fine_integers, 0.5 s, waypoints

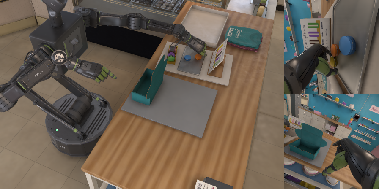R 425 -226 230, 33 34 -88, 94 0 35, 72, tips 15 -12 123, 15 106 124, 6 43 74, -10 40 66, -21 39 60. L 769 388 30, 32 60 -73, -88 47 0, 34, tips 14 -13 125, 15 -81 125, 6 -43 74, -10 -40 66, -22 -39 59. Base. Camera 923 -988 1114, -25 62 -75, 92 38 1
42512,-22555,22962,20811,22131,7675,7177,1509,-1229,12299,1539,10554,12377,597,4342,7427,-976,3993,6626,-2148,3902,5983,76895,38751,3045,-12607,21080,4949,3421,1442,-1299,12466,1485,-8113,12533,646,-4327,7401,-1015,-3999,6595,-2172,-3929,5926,0,0,0

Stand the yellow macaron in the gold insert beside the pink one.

42543,-22568,22955,20803,22127,7675,7144,1492,-1200,12307,1563,10563,12422,598,4341,7417,-978,3998,6608,-2132,3902,5979,76911,38780,3038,-12612,21089,4957,2262,1452,-2077,12470,1479,-7208,12537,647,-4328,7412,-1016,-3992,6598,-2139,-3911,5944,-8,-21,0
